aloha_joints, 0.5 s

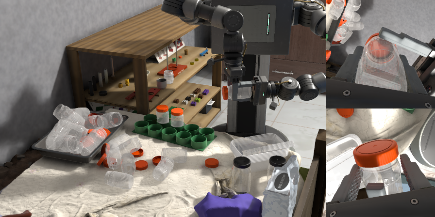R joints 110 8 -108 100 -71 18 75, 497 -57 263, -1 1 -100, -96 -29 0, 61. L joints 68 33 -105 111 20 -1 165, 495 -47 267, 26 -97 0, 19 5 98, 53. Torso joints 498. Base. Camera 1983 2 923, -88 -20 -44, -20 98 -5
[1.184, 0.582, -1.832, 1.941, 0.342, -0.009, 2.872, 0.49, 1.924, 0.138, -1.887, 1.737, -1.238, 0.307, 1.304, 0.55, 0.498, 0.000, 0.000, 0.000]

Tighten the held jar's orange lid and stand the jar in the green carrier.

[1.184, 0.582, -1.832, 1.941, 0.341, -0.010, 2.873, 0.40, 1.937, 0.153, -1.883, 1.742, -1.244, 0.319, 1.294, 0.65, 0.498, 0.000, 0.000, 0.000]
